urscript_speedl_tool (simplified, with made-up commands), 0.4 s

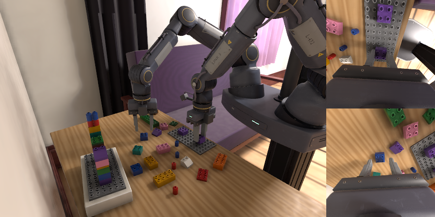R -85 400 681, 0 100 0, 99 0 10, 50. L 138 416 633, 0 100 -1, 79 0 62, 31. Base. Camera 455, -1 42 91, 100 1 0

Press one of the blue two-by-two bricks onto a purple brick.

right: speedl(in_tool([-0.001, -0.004, 0.024, 0.00, 0.00, 0.02]), a=5)
right: rq_move(140)
left: speedl(in_tool([-0.003, 0.001, 0.009, 0.00, 0.00, 0.00]), a=5)
left: rq_move(255)
set_base([0.000, 0.000, 0.000])
